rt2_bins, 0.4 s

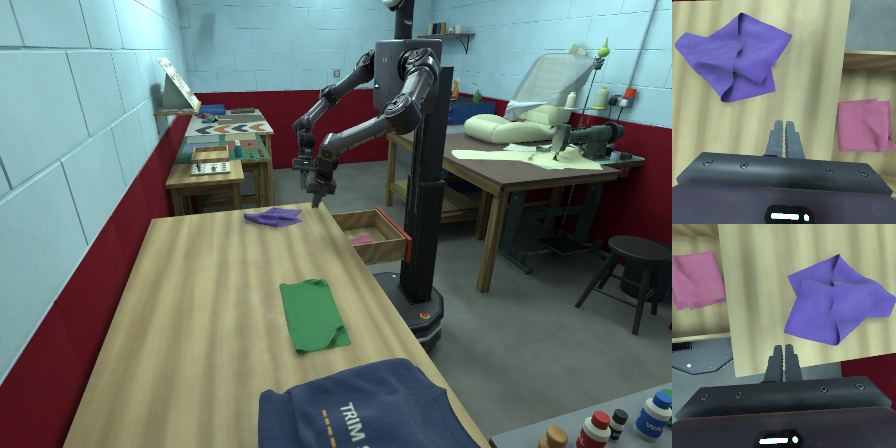R 460 -88 901, 17 34 -92, 99 -3 17, 4. L 459 139 901, 17 -33 -93, -98 -3 -17, 4. Base. Camera 765 1501 1463, -25 -87 -42, -96 28 0

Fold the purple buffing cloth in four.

0 134 131 123 120 135 119 172 132 130 129 130 132 131 172 128 128 128
